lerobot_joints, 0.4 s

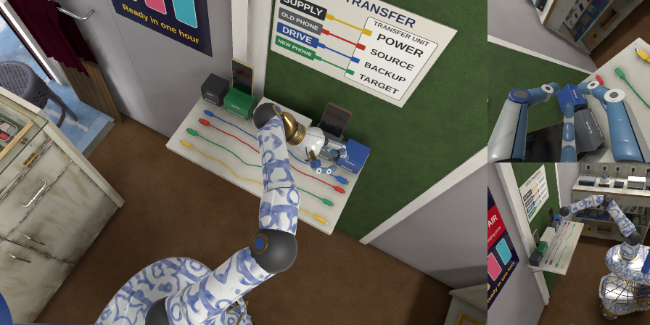R joints 40 51 72 83 80 -98 108, 630 -185 165, 23 -78 -58, -16 56 -81, 34, tips 0 -25 146, 22 12 147, -22 12 147. Torso joints 457. Base. Camera 127 -157 1089, 37 19 -91, 48 -88 1
{"j1.pos": 39.7, "j2.pos": 50.7, "j3.pos": 71.8, "j4.pos": 83.2, "j5.pos": 80.2, "j6.pos": -97.9, "j7.pos": 107.9, "grip.pos": 24, "thumb_x.pos": 0.0, "thumb_y.pos": -25.0, "thumb_z.pos": 146.4, "index_x.pos": 21.5, "index_y.pos": 12.4, "index_z.pos": 146.6, "middle_x.pos": -21.5, "middle_y.pos": 12.4, "middle_z.pos": 146.6, "t1.pos": 456.9, "forward.pos": 0.0, "left.pos": 0.0, "turn_left.pos": 0.0}

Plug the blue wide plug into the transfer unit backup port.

{"j1.pos": 39.6, "j2.pos": 50.5, "j3.pos": 72.0, "j4.pos": 82.6, "j5.pos": 80.4, "j6.pos": -98.1, "j7.pos": 107.3, "grip.pos": 23, "thumb_x.pos": 0.0, "thumb_y.pos": -24.8, "thumb_z.pos": 146.1, "index_x.pos": 21.4, "index_y.pos": 11.8, "index_z.pos": 146.9, "middle_x.pos": -21.4, "middle_y.pos": 11.8, "middle_z.pos": 146.9, "t1.pos": 414.8, "forward.pos": 0.1, "left.pos": 0.1, "turn_left.pos": 0.0}
